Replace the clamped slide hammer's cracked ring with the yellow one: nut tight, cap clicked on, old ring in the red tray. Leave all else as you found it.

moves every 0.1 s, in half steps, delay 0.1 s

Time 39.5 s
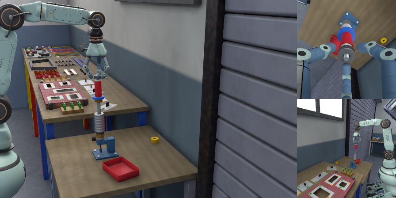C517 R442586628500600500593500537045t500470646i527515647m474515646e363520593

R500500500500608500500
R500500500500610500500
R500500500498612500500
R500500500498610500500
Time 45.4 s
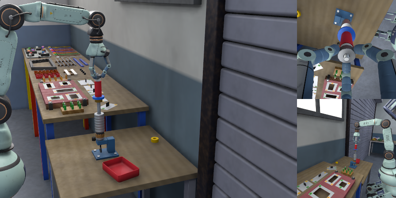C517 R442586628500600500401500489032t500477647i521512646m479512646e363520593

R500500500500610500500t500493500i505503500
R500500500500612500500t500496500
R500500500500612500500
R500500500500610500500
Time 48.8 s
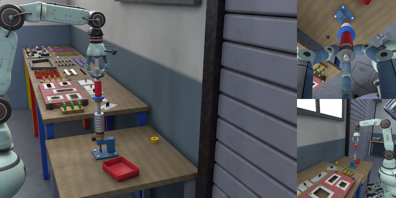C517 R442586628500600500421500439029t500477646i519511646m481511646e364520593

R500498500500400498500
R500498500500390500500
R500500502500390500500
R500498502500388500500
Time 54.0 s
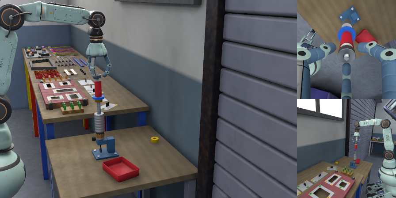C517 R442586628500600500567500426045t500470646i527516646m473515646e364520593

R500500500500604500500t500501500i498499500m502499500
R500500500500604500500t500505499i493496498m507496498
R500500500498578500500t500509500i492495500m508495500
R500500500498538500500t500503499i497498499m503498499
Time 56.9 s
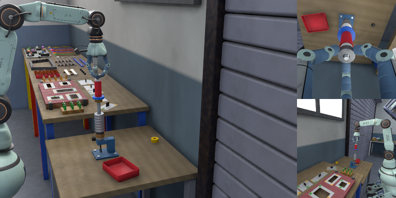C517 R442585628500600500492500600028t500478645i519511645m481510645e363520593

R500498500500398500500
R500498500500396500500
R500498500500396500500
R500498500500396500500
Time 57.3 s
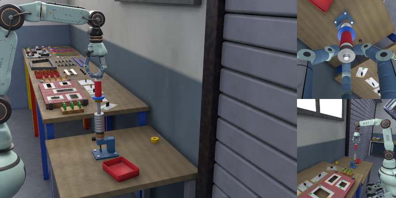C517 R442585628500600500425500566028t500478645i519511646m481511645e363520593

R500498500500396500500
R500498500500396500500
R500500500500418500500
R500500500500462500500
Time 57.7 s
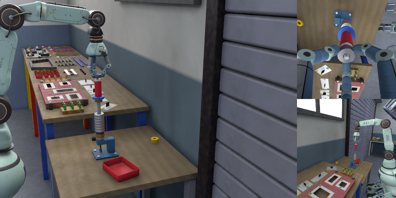C517 R442585628500600500400500495028t500478645i520510646m482511645e363520593

Ri486492493
hold
hold
R500498500
R500492500
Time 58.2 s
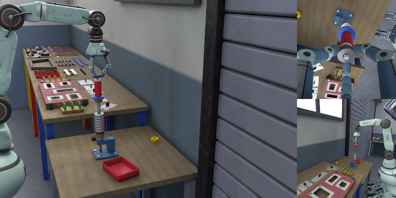C517 R442585628500600500401500486028t500478645i519510645m482511645e364520593

R500490500
hold
hold
hold
R500486500i486493494m512493494
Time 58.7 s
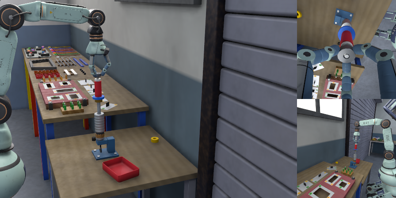C517 R442584628500600500401500486028t500478645i519510645m482511645e363520593

R498470500t500509496i487494494
R498450500m511493494
R494442502
R484458507500504500500t500508497
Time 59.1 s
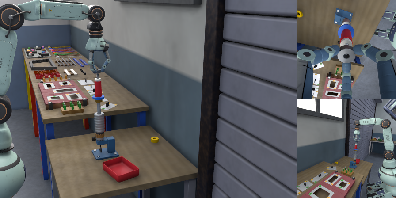C517 R442578628500600500401500486028t500478645i519511646m481511645e363520593

R471488514500508500500i488494495m511494495
R453522521500512500500
R440550528500518500500
R436568532500520502500
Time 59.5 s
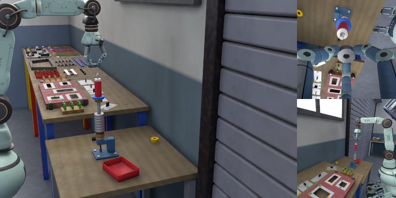C517 R436575631500600500400500492028t500478646i519511646m481510645e359519591

R438582532500522502500
R444590529500522500500
R450594527502522500500
R456594525502522500500
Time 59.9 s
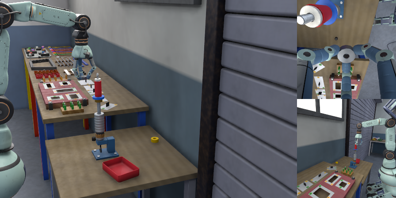C517 R422592638500600499400500508028t500478646i519511646m481511645e354518587

R460596526500522500500
R460600524500522500500
R462600524502522500500
R464598524502520500500
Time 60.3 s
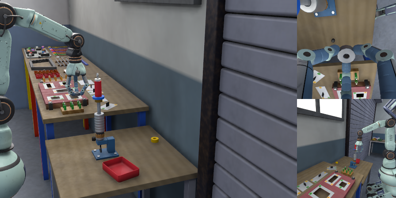C517 R413614643500600499403500525028t500478646i519511646m481511645e356518589

R465598522500520500500
R462600524500522500500
R462600524502522500500i489493494
R463600522502520500500
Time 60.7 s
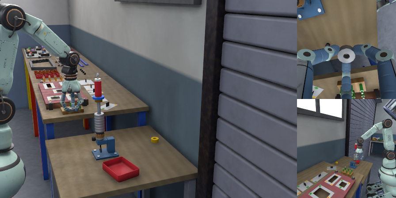C517 R405636649500600499408500540028t500478646i519511646m481511645e362520596

R463600522500520500500
R464600524500522500500
R464600524502520500500
R469602518502516500500
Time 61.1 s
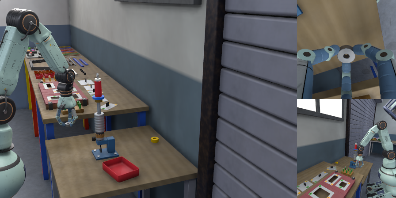C517 R398658654500600499416501554028t500478646i519510645m481510645e371526610

R479596513500512500500
R488576505500508500500
R496556502
R500536500502500500500
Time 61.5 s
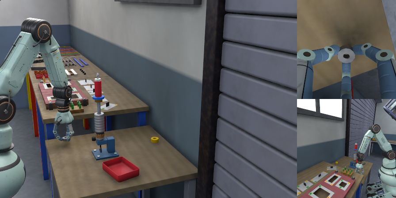C517 R393679657500600499422500562028t500478646i519510645m481510645e379537626

R500522500t500506497i492495496m508496496
R500510500500502500500t500502499i497498499m503498499
Rt500499500i501501500m499501500
R500498500500502500500t500497500i503502500m497502500
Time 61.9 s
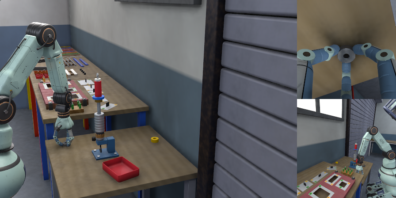C517 R392685657500600500422500563029t500477646i520510645m481511645e381541630

Rt500496500i503502500m496502500
hold
Rt500497500i503502500m497502500
R500498500t500498501i503502501m498502501
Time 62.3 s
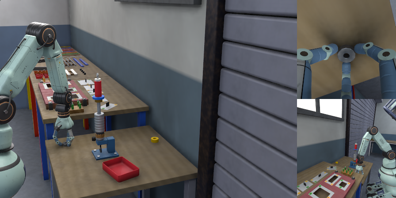C517 R392684657500600500423500563037t500473646i523513646m477513646e381541629

R500488500m498502501
R500472500t500499501i501501501m499501501
R504446498500502500500t500503499i495498499m504498499
R508422497500506500500t500501500i499500500m500499500
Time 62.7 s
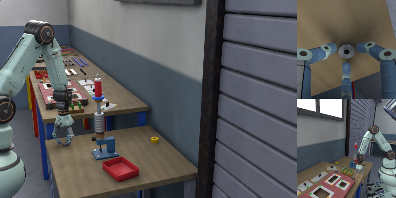C517 R393680657500600500423500563042t500471647i525514647m475514647e380539627

R517408489500514500500t500504499i496498499m504497499
R527404484500520500500t500500501i501500501m499500501
R535404480500524500500
R537404480498526500500
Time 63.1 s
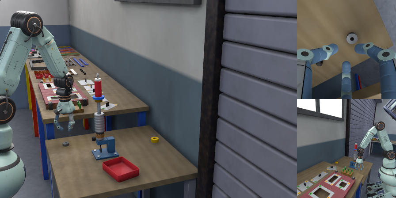C517 R397660654500600501431500572037t500473647i523513646m477513646e372528613

R537404480498528500500
R535404480500528500500
R537404478500526500500
R539404478498526500500
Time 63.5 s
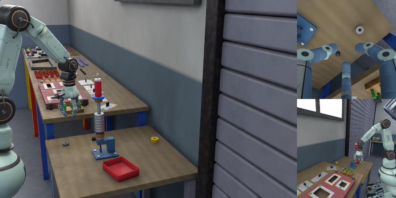C517 R405638650500600501447499585039t500473647i524513647m476513647e364521599

R541406479498528500500
R542408477498528500500
R546406475500528500500
R548410475500526500500
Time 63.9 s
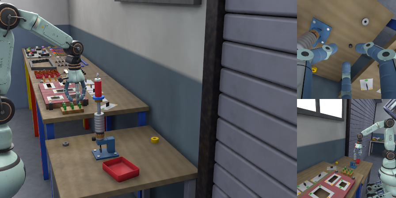C517 R414617644500600500466500594039t500473647i524513647m476513647e358519590

R550412473498526500500
R552412471498528500500
R554414469498528500500
R554418469500528500500
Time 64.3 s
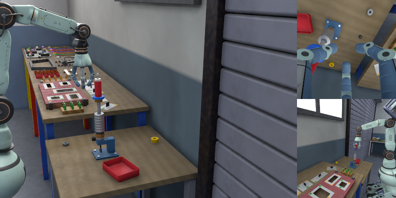C517 R425598638500600500486500599039t500473647i524513647m476513647e355518589

R556418469500528500500
R558424470498526500500
R554438471498522500500
R544458477500518500500
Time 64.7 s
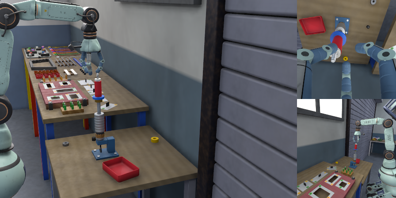C517 R436580631500600500506500600039t500473647i524513647m476513647e359519591

R531494484500514500500
R519526491498508500500
R508548497
R502556498
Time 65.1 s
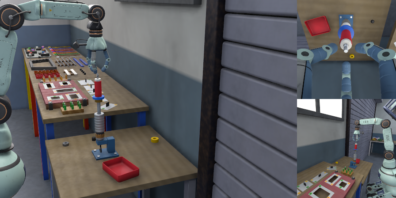C517 R442580628500600500514500599039t500473647i524513647m476513647e363520593

R498546500
R498530500
R500514500
hold
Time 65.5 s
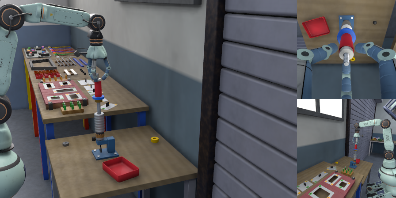C517 R442589628500600500514500599039t500473647i524513647m476513647e364520593

hold
Rt500506500i495497500m505497500
hold
Rt500506500i494497500m505497500
Rt500505499i495497499m505497499
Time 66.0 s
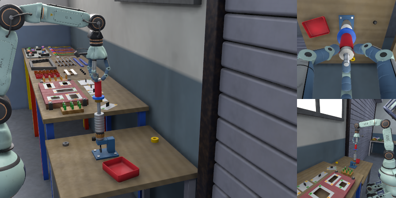C517 R442589628500600500514500599029t500478647i520511647m480511647e364520593

Rt500504498i495497498m505498498
Rt500507497i492495496m509495496
Rt500509496i488494494m512494494
hold
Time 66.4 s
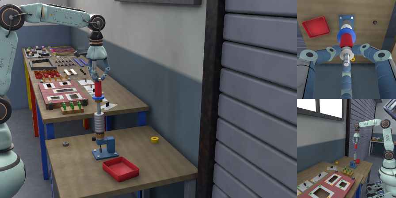C517 R442589628500600500514500599024t500480646i518509647m482510646e364520593

hold
Rm510494495
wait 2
R500488500
R500470500
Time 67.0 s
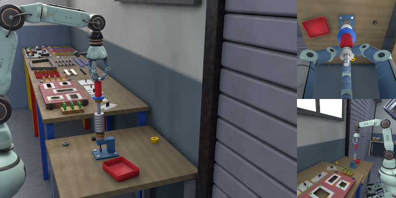C517 R442589628500600500514500599023t500481646i517509646m483510646e364520593

R500444500
R500428502
R499434508500502500500
R499456516500504500500
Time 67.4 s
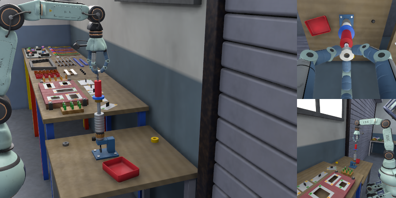C517 R442578628500600500514500599023t500481646i517509646m483510646e363520593

R496488532500506500500
R495522548500508500500
R494554562500510500500
R496576564500514500500
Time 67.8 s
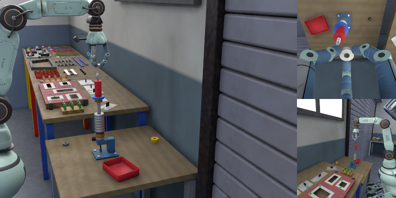C517 R441575635500600500519500598023t500481646i517509646m483510646e366521595

R496590556502516500500
R497596546502516500500
R497604540502516500500
R500602532500514500500
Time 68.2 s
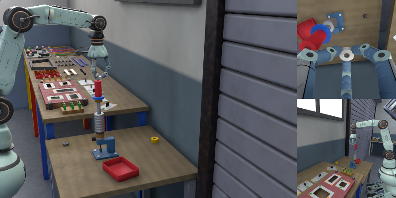C517 R441594647500600500530500595023t500481646i517509646m483510646e370523599

R500606528500514500500
R502606524502514500500i488496495m510493495
R503604522502514498500
R501608522500514498500
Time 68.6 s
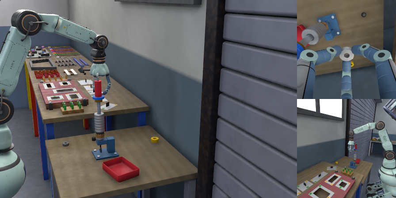C517 R441617654500600500540501592023t500481646i517510646m483510646e376526605

R501608522500514500500
R503604522502514500500
R503606522502516500500
R501608522500514500500
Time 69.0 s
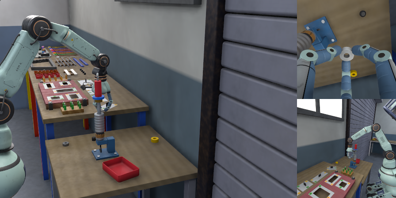C517 R441640659500600500550500587023t500481646i517510646m482509646e384533612

R501608522500514498500
R503606522502514498500
R501602518502512500500i489494495m511495495
R501598512500508500500
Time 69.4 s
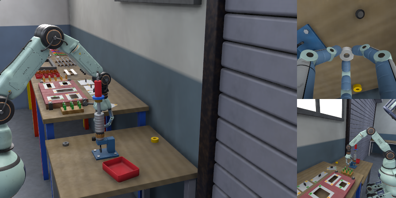C517 R442664664500600500559500581023t500481646i517510646m482509646e394543622

R500580506500504498500
R500558502
R500536500
R500522500t500506498i491496496m508495496
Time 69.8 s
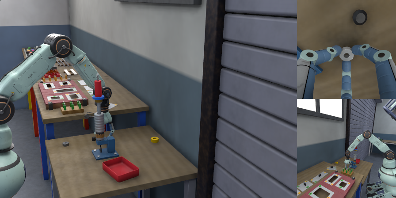C517 R442681666500600500562500578023t500481646i517510646m483510646e400554628

R500510500500502500500t500502499i497499499m503498499
R500504500500504500500t500499500i501501500m499501500
Rt500497500i503502500m497502500
Rt500495500i505503500m496503500
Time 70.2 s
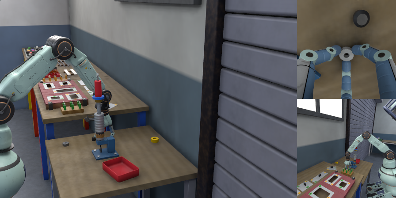C517 R442684666500600500563500578025t500480646i517510646m482510646e401555629

Rt500493500i506504500m494504500
Rt500492501i506504501m494504501
R500498500t500493501i506504501m494503501
R500488500m495503501
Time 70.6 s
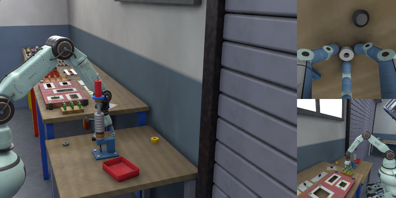C517 R442684666500600500563500577036t500474646i522513646m478513646e401555629

R500472500t500497500
R498444498t500500499m499500500
R496420494t500501500i499500500m501499500
R493406488
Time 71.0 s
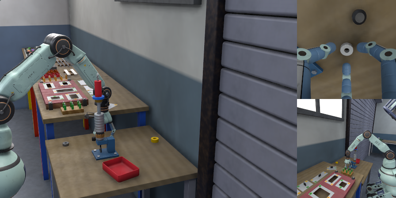C517 R442678666500600500563500577045t500469646i526515647m473516647e399551627

R489398483
R487398479
R487398479
R487396479
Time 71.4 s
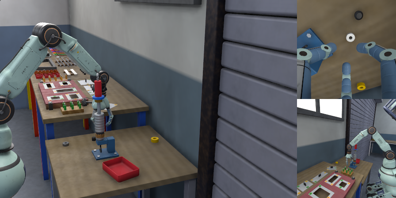C517 R440656662501600500563499577043t500471647i525515647m474515647e390539618

R487398477
R488396475500498502500
R490400475
R494398472
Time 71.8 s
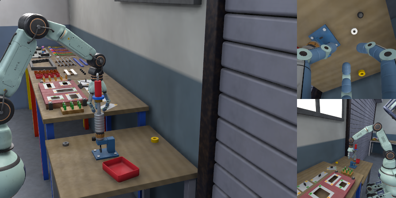C517 R437634657500600501563499578043t500471647i525515647m474515647e379529608

R498398468
R500402464
R504404462
R509402456
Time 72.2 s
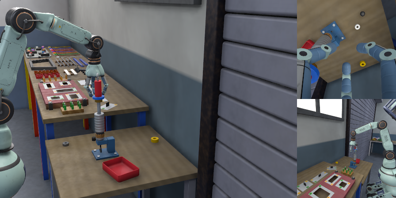C517 R436611650500600501563499578043t500471647i525515647m474515647e370523600

R511408455
R513408451
R517412449498498500500
R519420449
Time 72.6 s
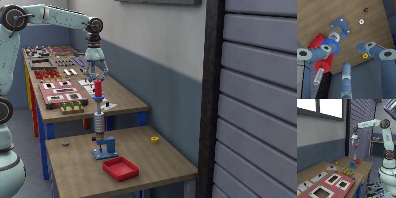C517 R438590640500600501563499578043t500471647i525515647m474515647e364520595

R519434453
R514466465
R510498475
R505534486
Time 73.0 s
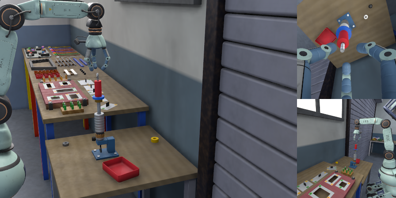C517 R441577630500600500562500578043t500471647i525515647m474515647e363520593

R502562496
R500572500
R500568500
R500548500
